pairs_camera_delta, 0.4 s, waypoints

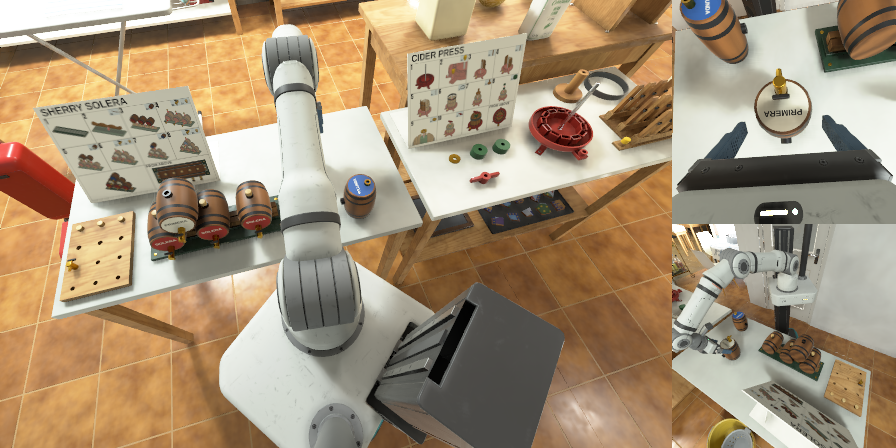R -107 -299 968, 11 86 49, -98 18 -9, 108. Base. Head -55 61. Camera 833, 0 -49 -87

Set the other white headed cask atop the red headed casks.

position x=+5 y=+47 z=+27 rotation rx=+0.1 ry=+0.0 rz=+0.0 | base forward=+0 left=+0 turn_left=+0.0
